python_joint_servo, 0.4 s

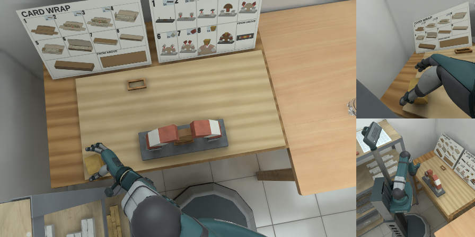R joints -77 58 114 -58 69, 160 599 104, -41 75 -52, 88 48 1, 91, tips 15 -7 125, 21 100 125, 4 99 126. Torso joints 738. Base. Camera 216 297 1087, 21 7 -98, 35 -94 1
arm.servo_j([-1.345, 1.020, 1.990, -1.013, 1.210])
arm.gripper.move(0.091)
arm.move_thumb(0.015, -0.007, 0.125)
arm.move_index(0.021, 0.100, 0.125)
arm.move_middle(0.004, 0.099, 0.126)
torso.move(0.738)
base.move(0.000, 0.000, 0.000)

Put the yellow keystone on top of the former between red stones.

arm.servo_j([-1.342, 1.061, 1.963, -1.023, 1.214])
arm.gripper.move(0.083)
arm.move_thumb(0.015, -0.003, 0.125)
arm.move_index(0.021, 0.095, 0.125)
arm.move_middle(0.004, 0.095, 0.126)
